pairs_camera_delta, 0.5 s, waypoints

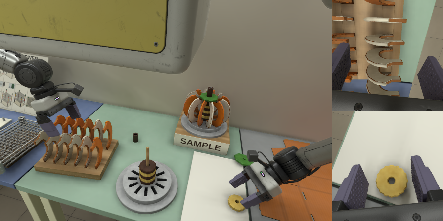R 227 252 596, -79 58 19, -18 -52 84, 60. L -329 42 633, 28 86 42, -25 49 -84, 94. Base. Camera 577, 6 -85 -52

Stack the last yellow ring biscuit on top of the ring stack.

R: position x=-4 y=+27 z=+15 rotation rx=+0.0 ry=-0.1 rz=+0.0 | L: position x=+0 y=+0 z=+0 | base forward=+0 left=+0 turn_left=+0.0
